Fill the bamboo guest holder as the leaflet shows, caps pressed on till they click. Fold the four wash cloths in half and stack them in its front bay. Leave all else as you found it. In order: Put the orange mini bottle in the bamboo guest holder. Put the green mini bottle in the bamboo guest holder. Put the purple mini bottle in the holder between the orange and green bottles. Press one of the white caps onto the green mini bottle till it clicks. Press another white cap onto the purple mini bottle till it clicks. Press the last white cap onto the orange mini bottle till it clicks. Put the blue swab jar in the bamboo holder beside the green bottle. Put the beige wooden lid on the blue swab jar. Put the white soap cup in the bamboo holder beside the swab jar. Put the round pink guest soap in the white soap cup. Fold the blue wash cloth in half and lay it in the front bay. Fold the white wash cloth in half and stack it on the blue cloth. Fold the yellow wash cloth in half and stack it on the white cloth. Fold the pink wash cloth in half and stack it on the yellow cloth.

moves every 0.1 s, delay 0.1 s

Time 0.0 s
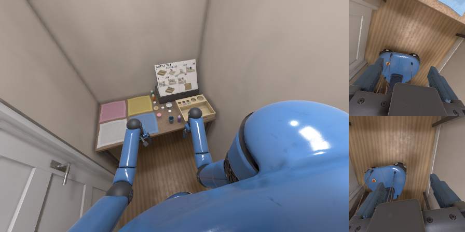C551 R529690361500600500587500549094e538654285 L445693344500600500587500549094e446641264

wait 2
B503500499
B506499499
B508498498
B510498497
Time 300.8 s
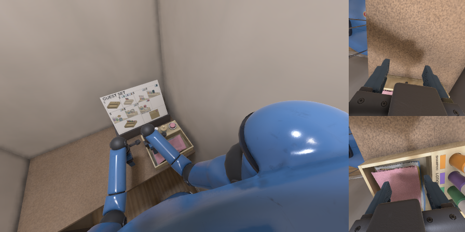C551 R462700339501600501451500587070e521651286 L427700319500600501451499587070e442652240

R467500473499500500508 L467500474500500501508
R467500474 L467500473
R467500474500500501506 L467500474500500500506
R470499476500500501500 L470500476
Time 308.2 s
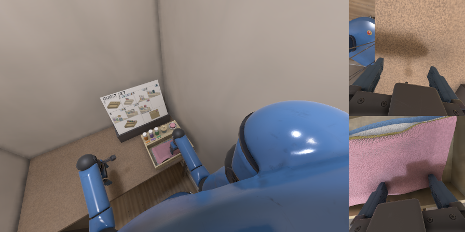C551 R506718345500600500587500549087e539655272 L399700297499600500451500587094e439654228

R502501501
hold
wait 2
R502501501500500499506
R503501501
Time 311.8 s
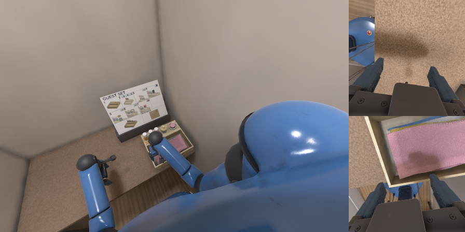C551 R474696325501600501587499549093e533655274 L399700296499600500451500587094e439654228

R461490477500500501500
R465491479
R470493481
R477494486
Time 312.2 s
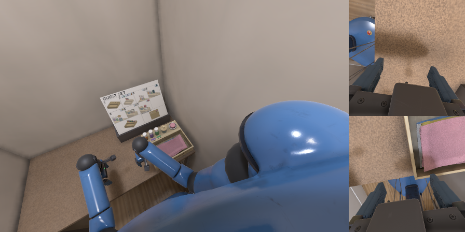C551 R457692315500600501587499549093e525653277 L399700296499600500451500587094e439654228

R485496491
R493498495
hold
R500499500
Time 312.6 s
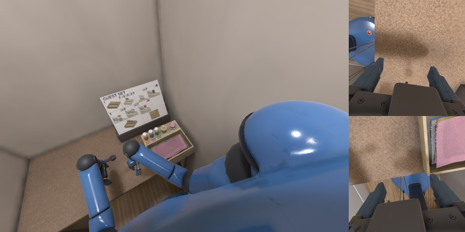C551 R450690310500600500587500549093e520652278 L399700296499600500451500587094e439654228

hold
hold
hold
R500500500
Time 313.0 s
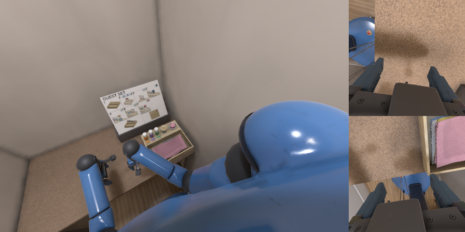C551 R450690310500600500587500549093e520652278 L399700296499600500451500587094e439654228

hold
hold
R500500500
hold
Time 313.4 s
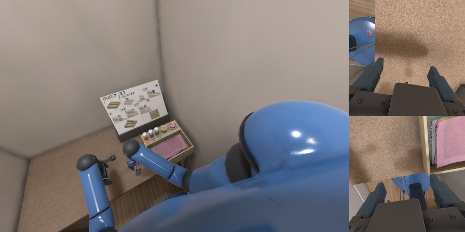C551 R450690310500600500587500549093e520652278 L399700296499600500451500587094e439654228

done
